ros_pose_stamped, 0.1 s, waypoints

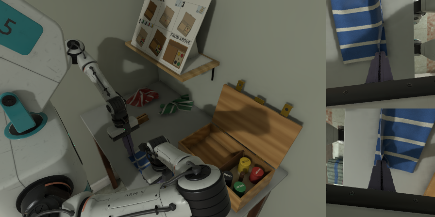R 365 -149 28, 0 0 -100, 100 6 0, 2. L 354 93 28, 0 -17 -99, -100 -5 1, 2. Base. Camera 143 -538 818, 41 65 -64, 82 -58 -5
right_pose: {position: {x: 0.3649, y: -0.1488, z: 0.0276}, orientation: {x: -0.687, y: -0.726, z: -0.001, w: 0.000}}
right_gripper: {position: 0.0018}
left_pose: {position: {x: 0.3538, y: 0.0927, z: 0.0276}, orientation: {x: 0.724, y: -0.685, z: 0.061, w: 0.062}}
left_gripper: {position: 0.0018}
base: {forward: 0.0000, left: 0.0000, turn_left: 0.000}

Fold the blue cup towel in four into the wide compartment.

right_pose: {position: {x: 0.3709, y: -0.1491, z: 0.0229}, orientation: {x: -0.687, y: -0.726, z: -0.001, w: 0.000}}
right_gripper: {position: 0.0000}
left_pose: {position: {x: 0.3523, y: 0.0910, z: 0.0229}, orientation: {x: 0.724, y: -0.684, z: 0.061, w: 0.061}}
left_gripper: {position: 0.0000}
base: {forward: -0.0004, left: 0.0001, turn_left: 0.000}
